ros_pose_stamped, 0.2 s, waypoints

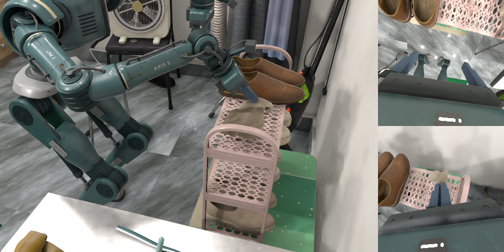R 667 -198 926, 59 28 -76, 44 -90 0, 3. L 481 -13 966, 0 0 -100, 0 -100 0, 110. Camera 744 -1042 1452, -23 77 -60, 96 28 0
right_pose: {position: {x: 0.6674, y: -0.1981, z: 0.9255}, orientation: {x: -0.914, y: -0.210, z: -0.339, w: 0.078}}
right_gripper: {position: 0.0034}
left_pose: {position: {x: 0.4811, y: -0.0131, z: 0.9656}, orientation: {x: 1.000, y: 0.000, z: 0.000, w: 0.000}}
left_gripper: {position: 0.1100}

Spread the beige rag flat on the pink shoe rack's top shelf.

right_pose: {position: {x: 0.6657, y: -0.1938, z: 0.9068}, orientation: {x: -0.914, y: -0.209, z: -0.338, w: 0.077}}
right_gripper: {position: 0.0060}
left_pose: {position: {x: 0.4811, y: -0.0129, z: 0.9655}, orientation: {x: 1.000, y: 0.000, z: 0.000, w: 0.000}}
